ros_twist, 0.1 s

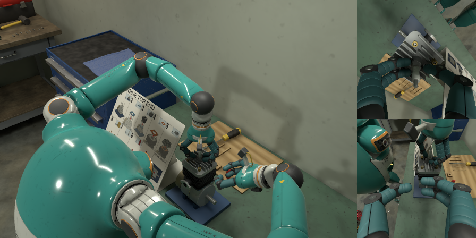R 319 -217 288, -7 83 -56, 100 7 -1, 16, tips 0 -17 129, 12 16 130, -12 16 131. L 361 -78 227, 1 1 -100, -64 77 0, 22, tips 0 21 130, 12 -18 131, -12 -17 131. Base. Camera -235 -659 1017, 52 61 -60, 76 -65 0

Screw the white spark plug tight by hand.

right_twist: {linear: {x: 0.000, y: 0.000, z: 0.000}, angular: {x: 0.00, y: 0.00, z: 0.00}}
right_gripper: {position: 0.016}
right_thumb: {thumb_x: 0.000, thumb_y: 0.000, thumb_z: 0.000}
right_index: {index_x: 0.000, index_y: 0.000, index_z: 0.000}
right_middle: {middle_x: 0.000, middle_y: 0.000, middle_z: 0.000}
left_twist: {linear: {x: -0.004, y: -0.007, z: 0.003}, angular: {x: -0.05, y: -0.03, z: 2.06}}
left_gripper: {position: 0.024}
left_thumb: {thumb_x: 0.000, thumb_y: 0.000, thumb_z: 0.000}
left_index: {index_x: 0.000, index_y: 0.025, index_z: 0.003}
left_middle: {middle_x: 0.000, middle_y: 0.012, middle_z: 0.000}
cmd_vel: {linear: {x: 0.000, y: 0.000}, angular: {z: 0.00}}
